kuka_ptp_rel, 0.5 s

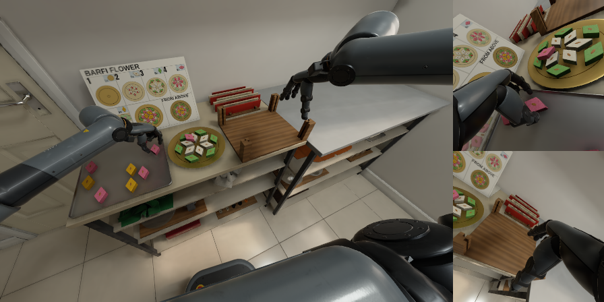R joints 24 134 -18 131 106 -41 39, 498 -347 229, 0 0 -100, 100 0 0, 96, tips 17 -13 122, 29 106 123, 6 107 125, -18 107 121. L joints 50 61 -51 102 70 -55 9, 638 169 35, 0 1 -100, -77 64 0, 26, tips 17 -17 124, 26 -75 125, 6 -44 75, -13 -40 66. Torso joints 585. Camera 126 -20 498, 65 -17 -74, -25 -97 0

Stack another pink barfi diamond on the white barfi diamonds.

L: PTP_REL {A1 -0.65, A2 -0.41, A3 -0.43, A4 -0.30, A5 -0.79, A6 0.78, A7 -0.01}
L: GRIP(12.5)
L: SET_thumb({thumb_x 0.1, thumb_y -6.6, thumb_z 0.1})
L: SET_index({index_x -0.9, index_y 12.1, index_z 0.0})
